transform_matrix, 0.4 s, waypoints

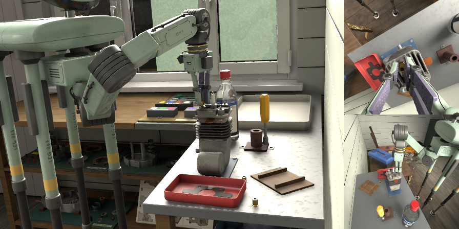R 508 202 234, 1 0 -100, 10 100 0, 13. Base. Camera 1313 -813 536, -65 71 -26, 75 66 -8
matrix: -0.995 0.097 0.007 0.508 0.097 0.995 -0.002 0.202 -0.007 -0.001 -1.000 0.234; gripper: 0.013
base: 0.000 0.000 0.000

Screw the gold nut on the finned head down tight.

matrix: -0.521 0.854 0.003 0.509 0.854 0.521 -0.002 0.205 -0.003 0.001 -1.000 0.234; gripper: 0.008
